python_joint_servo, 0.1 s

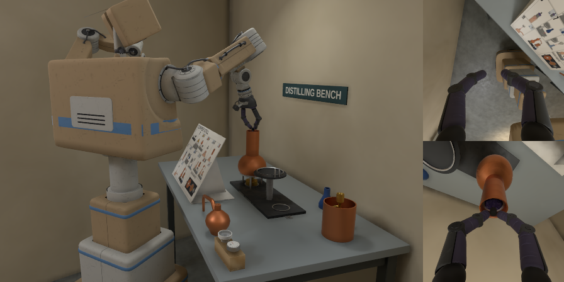R joints 121 19 -125 82 -65 11 79, 540 -261 290, 33 -10 -94, 30 96 0, 13, tips 0 -15 145, 0 14 147. L joints 137 29 -126 98 -74 37 -118, 406 279 351, 0 0 -100, 0 -100 0, 26, tips 0 22 146, 0 -21 147. Torso joints 498. Base. Camera -797 -835 525, 84 50 -21, 51 -86 -1
right.servo_j([2.114, 0.337, -2.184, 1.434, -1.134, 0.195, 1.372])
right.gripper.move(0.013)
right.move_thumb(0.000, -0.015, 0.145)
right.move_index(0.000, 0.014, 0.147)
left.servo_j([2.386, 0.504, -2.191, 1.704, -1.300, 0.640, -2.066])
left.gripper.move(0.026)
left.move_thumb(0.000, 0.022, 0.146)
left.move_index(0.000, -0.021, 0.147)
torso.move(0.498)
base.move(0.000, 0.000, 0.000)

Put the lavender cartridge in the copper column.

right.servo_j([2.129, 0.334, -2.180, 1.425, -1.147, 0.211, 1.363])
right.gripper.move(0.017)
right.move_thumb(0.000, -0.016, 0.145)
right.move_index(0.000, 0.017, 0.147)
left.move_index(0.000, -0.020, 0.147)
